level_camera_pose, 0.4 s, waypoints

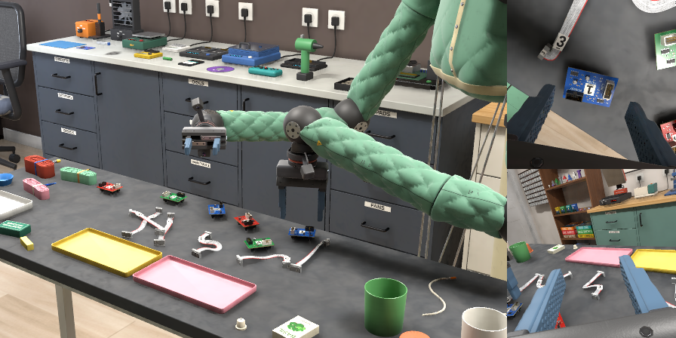R -130 562 1714, -2 0 -100, -100 0 2, 56. L 107 660 1543, 0 100 0, -99 0 17, 73. Camera 1521, 0 34 94, 100 0 0
R467641678498500400400500502056 L527665636500600500401500517073

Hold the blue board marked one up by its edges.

L527675636
